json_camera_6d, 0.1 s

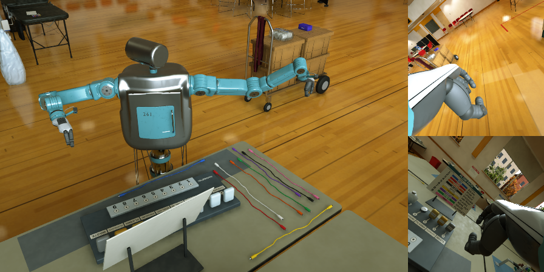R -574 50 1546, 19 96 22, 47 11 -88, 15, tips 17 26 106, 17 68 108, 6 43 74. L 583 -224 1971, 12 90 42, -53 42 -74, 15, tips 17 -26 107, 17 -68 108, 6 -44 75. Base. Camera 1244, 0 -85 -53
{"right": {"position": [-0.574, 0.050, 1.546], "rotation": [0.864, -0.268, 0.425, 0.466, 0.112, -0.877], "gripper": 0.015, "thumb": [0.017, 0.026, 0.106], "index": [0.017, 0.068, 0.108], "middle": [0.006, 0.043, 0.074]}, "left": {"position": [0.583, -0.224, 1.971], "rotation": [0.837, 0.134, -0.530, -0.533, 0.419, -0.735], "gripper": 0.015, "thumb": [0.017, -0.026, 0.107], "index": [0.017, -0.068, 0.108], "middle": [0.006, -0.044, 0.075]}, "base": [0.000, 0.000, 0.000]}

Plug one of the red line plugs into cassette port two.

{"right": {"position": [-0.574, 0.051, 1.546], "rotation": [0.864, -0.269, 0.425, 0.467, 0.114, -0.877], "gripper": 0.015, "thumb": [0.017, 0.025, 0.106], "index": [0.017, 0.068, 0.108], "middle": [0.006, 0.043, 0.074]}, "left": {"position": [0.583, -0.223, 1.970], "rotation": [0.837, 0.134, -0.530, -0.533, 0.420, -0.735], "gripper": 0.015, "thumb": [0.017, -0.026, 0.107], "index": [0.017, -0.068, 0.108], "middle": [0.006, -0.044, 0.075]}, "base": [0.025, -0.004, -0.111]}
